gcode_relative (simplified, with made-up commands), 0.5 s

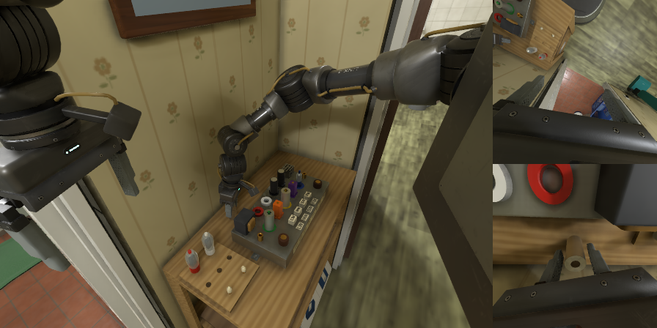R 566 -358 43, 12 0 -99, 3 100 0, 45. L 559 62 453, 0 0 -100, 0 100 0, 110. Base. Camera 308 203 671, 26 -78 -58, -96 -28 -6

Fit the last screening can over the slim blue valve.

T1 G91 G1 X0.0 Y0.0 Z-1.3 A0.0 B0.0 C0.0 S5.4
